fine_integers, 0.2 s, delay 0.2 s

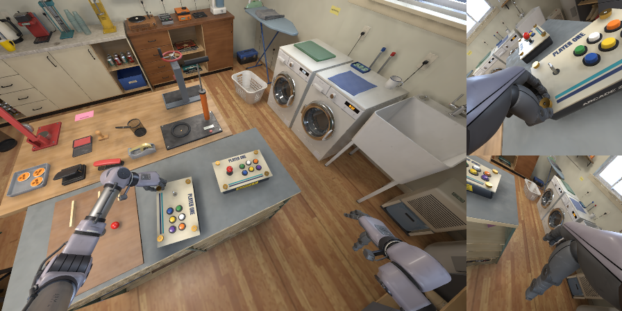R 398 -420 193, 0 0 -100, 100 0 0, 96, tips 15 -12 123, 26 105 124, 5 106 125, -16 106 122, -40 102 103. L 441 457 72, 0 1 -100, -53 85 0, 17, tips 15 -30 124, 22 -62 125, 5 -63 124, -12 -42 56, -27 -39 52. Base. Head 11 57. Camera 228 14 855, 53 11 -84, 20 -98 0
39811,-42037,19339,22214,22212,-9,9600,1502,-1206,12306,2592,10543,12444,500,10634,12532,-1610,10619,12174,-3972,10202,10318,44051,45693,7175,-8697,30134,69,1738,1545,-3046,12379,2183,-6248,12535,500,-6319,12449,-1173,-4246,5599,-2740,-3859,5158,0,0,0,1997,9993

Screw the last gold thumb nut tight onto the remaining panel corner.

39836,-42050,19368,22221,22216,4,9600,1499,-1201,12307,2592,10539,12445,500,10631,12533,-1610,10615,12175,-3972,10200,10320,44159,45738,7272,4475,31073,5,254,1746,-5610,11387,2094,-4676,11963,500,-5113,11909,-1161,-4254,5577,-2740,-3957,5071,-5,0,1,1974,9998
